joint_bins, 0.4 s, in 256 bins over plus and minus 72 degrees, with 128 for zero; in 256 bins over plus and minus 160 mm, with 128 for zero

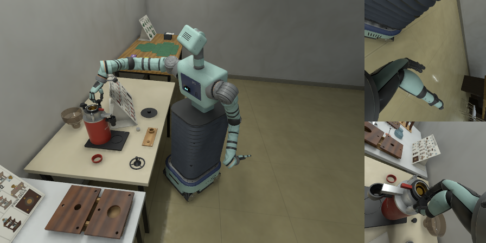R joints 75 65 -43 93 93 -89 59, 623 -252 994, 0 0 -100, 98 17 0, 18, tips 12 23 105, 15 54 106, 3 53 105. L joints -26 -2 23 84 29 -132 -25, -130 396 583, -89 44 7, 31 49 82, 81, tips 13 10 103, 18 -89 104, 3 -90 105. Torso joints 187. Base. Camera 882 800 1633, -52 -59 -62, -77 63 5

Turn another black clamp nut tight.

143 123 109 130 123 95 206 3 128 125 131 128 131 130 128 128 128 128 128 128 128 128 128 128 255 128 128 128 128 128 128 128 128 128 128 128 128 128
